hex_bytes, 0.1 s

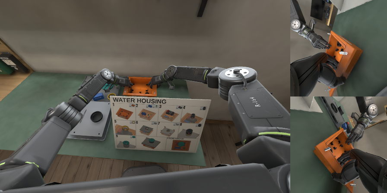R 70 560 518, 1 95 31, -100 0 5, 22, tips 13 25 104, 20 60 105, 4 60 105, -8 33 51, -18 33 46. L -130 562 528, 3 86 50, -100 1 6, 21, tips 13 -23 104, 19 -57 105, 4 -57 105, -8 -33 50, -18 -33 45. Base. Head -5 52. Camera 1436, 0 79 61, 100 0 0

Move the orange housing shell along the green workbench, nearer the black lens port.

7EF7FD7C6800800800E778008008008008008008008008008008008008008008007EB8017D6800800800EBA7F28037FF8008008008008008008017F57E47FC7F37F2800800800800800
